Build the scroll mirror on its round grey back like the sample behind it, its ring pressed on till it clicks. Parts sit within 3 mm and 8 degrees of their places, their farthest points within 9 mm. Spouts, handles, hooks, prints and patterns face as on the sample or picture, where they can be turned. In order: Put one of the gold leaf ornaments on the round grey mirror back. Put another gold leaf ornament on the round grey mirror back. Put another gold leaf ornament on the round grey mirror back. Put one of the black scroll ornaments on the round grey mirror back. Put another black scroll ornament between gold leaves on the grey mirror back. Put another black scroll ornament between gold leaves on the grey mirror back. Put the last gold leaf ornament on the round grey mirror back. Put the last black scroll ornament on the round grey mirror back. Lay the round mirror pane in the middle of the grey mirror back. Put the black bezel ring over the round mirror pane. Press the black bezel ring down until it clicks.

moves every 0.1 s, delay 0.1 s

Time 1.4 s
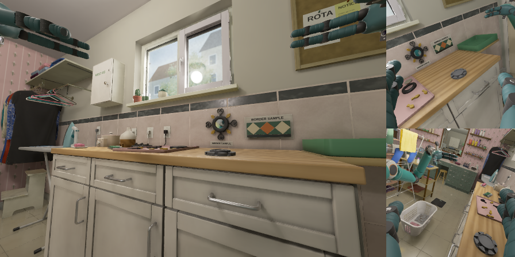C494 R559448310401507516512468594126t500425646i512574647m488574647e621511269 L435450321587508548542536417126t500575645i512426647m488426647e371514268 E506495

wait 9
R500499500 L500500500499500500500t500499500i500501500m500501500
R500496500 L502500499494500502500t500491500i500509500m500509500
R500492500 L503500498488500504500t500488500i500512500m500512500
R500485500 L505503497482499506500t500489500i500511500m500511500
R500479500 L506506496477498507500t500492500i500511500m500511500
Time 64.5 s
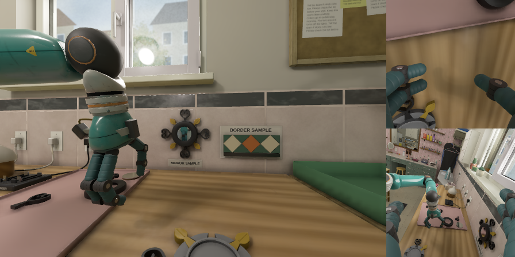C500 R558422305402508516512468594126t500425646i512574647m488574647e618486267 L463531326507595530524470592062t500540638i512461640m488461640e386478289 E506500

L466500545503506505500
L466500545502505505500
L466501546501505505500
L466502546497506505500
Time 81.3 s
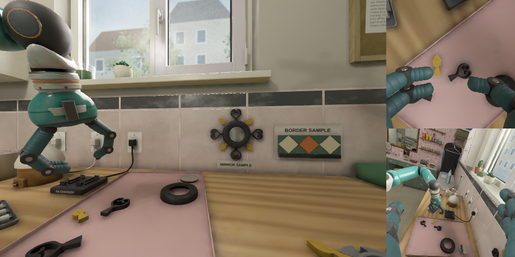C500 R558422305401507516512468594126t500425646i512574647m488574647e617486267 L442521322500595531564476573041t500529630i512471631m488471630e373465273 E506500

hold
hold
hold
R500506502499500500500e500506502 L500506500499500500500e499514503
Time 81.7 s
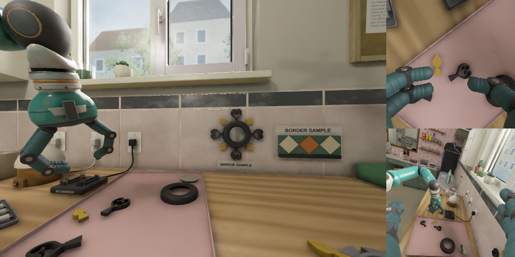C500 R558422305401507516512468594126t500425646i512574647m488574647e618486267 L442521322501595531564476573041t500529630i512471631m488471630e373465273 E506500

R500515504e500515505 L500515500e499534507
R500521504e501522507 L499521500e498546509
R500516500e502519507 L499517500e499544508
R500507496501500500500e502511504 L500508500e500535506
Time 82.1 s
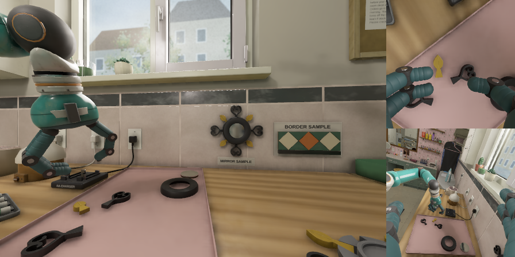C500 R558423308402508515512470595126t500425646i512574647m488574647e618488270 L442522323501596530564477573041t500529630i512471631m488471630e373475277 E506500

R499498494 L500499500501500500500e501521504
R500497496501500500500 L500497500e501508502
hold
R500501501
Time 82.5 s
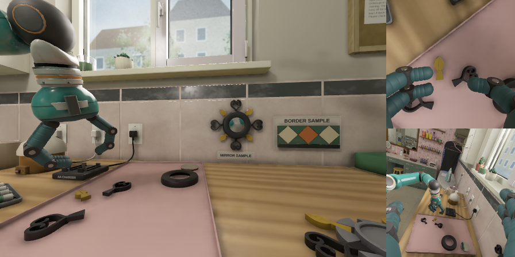C500 R558420306402508516513468594126t500425646i512574647m488574647e619485271 L442519324501595531564476573041t500529630i512471631m488471630e373478279 E506500

hold
L501501501500501501500t500505501i500494503m500494503
L504503503499506502500t500508507i500492508m500492508
L508504506498513503500t500509509i500492508m500493508
